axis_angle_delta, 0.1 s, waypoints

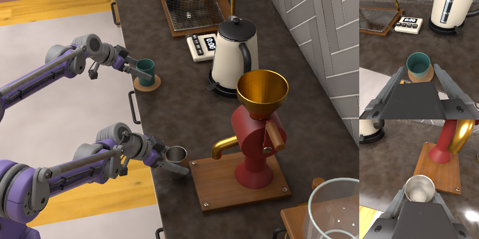R 517 -187 62, 58 -40 -71, -57 -82 0, 56. L 782 142 66, 64 -30 -71, -43 -90 0, 80. Camera -265 -761 1204, 57 41 -71, 56 -83 -4

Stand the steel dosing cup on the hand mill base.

right position: 0.0 -1.2 0.5; rotation: -0.15 0.88 0.45 0.8; gripper: 4.7
left position: -1.5 0.7 1.7; rotation: -0.16 0.98 -0.08 0.2
